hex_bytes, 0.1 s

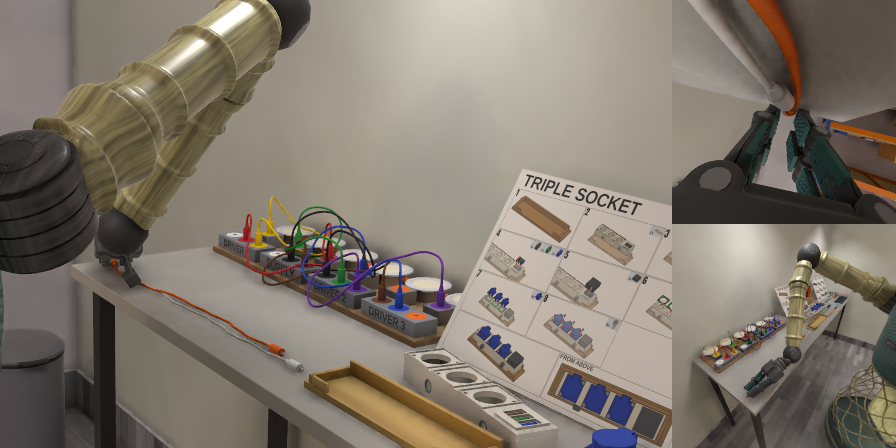R -389 551 1982, -23 41 88, -97 0 -25, 19. Camera 1422, 1 24 97, 100 -4 0

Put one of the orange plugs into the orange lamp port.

80C7F97F8800800800D4C
